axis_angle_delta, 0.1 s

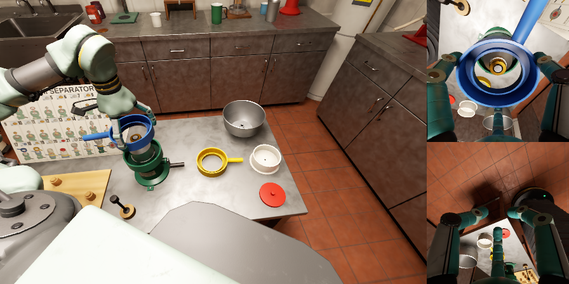R 501 -401 1070, 0 0 -100, -89 45 0, 37, tips 0 -27 147, 23 13 146, -23 13 146. L 344 418 1009, 0 0 -100, 9 100 0, 121, tips 0 69 148, 59 -33 148, -60 -33 147. Base. Head 24 50. Camera 96 31 1411, 59 26 -77, 40 -92 0

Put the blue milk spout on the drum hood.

right position: 0.0 0.0 0.0; gripper: 3.8; thumb: 0.0 -0.1 0.0; index: 0.0 0.0 0.0; middle: 0.0 0.0 0.0
left position: 0.0 0.0 -2.8; rotation: 0.04 0.06 1.00 0.3; gripper: 10.6; thumb: 0.0 -2.1 0.1; index: -3.1 1.7 0.0; middle: 3.1 1.8 0.0
base: 0.0 0.0 0.0
